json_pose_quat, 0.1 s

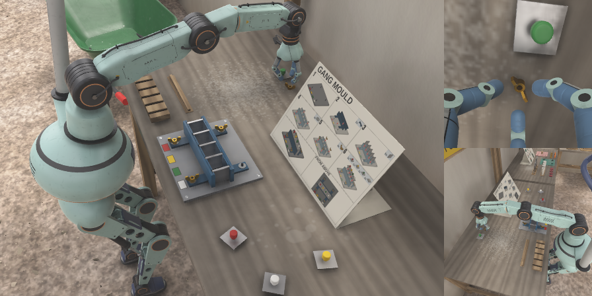R 692 36 52, 4 -6 -100, 92 -38 6, 38, tips 0 -27 147, 23 13 146, -23 13 147. Base. Camera -88 -1179 1076, 27 66 -70, 92 -38 0
{"arm": {"position": [0.692, 0.036, 0.052], "rotation": [0.035, 0.829, 0.558, -0.002], "gripper": 0.038, "thumb": [0.000, -0.027, 0.147], "index": [0.023, 0.013, 0.146], "middle": [-0.023, 0.013, 0.147]}, "base": [0.000, 0.000, 0.000]}

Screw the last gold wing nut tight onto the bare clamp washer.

{"arm": {"position": [0.695, 0.029, 0.032], "rotation": [0.031, 0.832, 0.553, 0.011], "gripper": 0.031, "thumb": [0.000, -0.020, 0.147], "index": [0.018, 0.011, 0.147], "middle": [-0.018, 0.010, 0.147]}}
